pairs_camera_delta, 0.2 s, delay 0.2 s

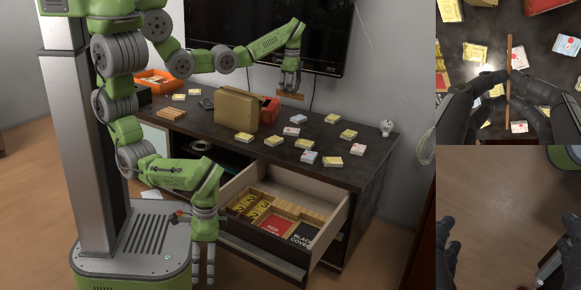R -31 294 989, 0 88 47, 8 -47 88, 126, tips 18 -74 147, 18 74 147, -18 74 147, -18 -74 147. L 304 -230 1613, 2 89 46, 63 -37 68, 0, tips 19 7 145, 18 -6 146, -18 -7 145, -18 7 146. Base. Camera 1271, 0 -88 -47

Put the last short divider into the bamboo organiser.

R: rotation rx=+0.1 ry=+0.0 rz=-0.1 | L: position x=+33 y=+89 z=-94 rotation rx=+0.2 ry=-1.8 rz=-0.5 grip=+1 thumb thumb_x=+0 thumb_y=-21 thumb_z=-12 index index_x=+0 index_y=+32 index_z=-20 middle middle_x=+0 middle_y=+31 middle_z=-20 ring ring_x=+0 ring_y=-31 ring_z=-20
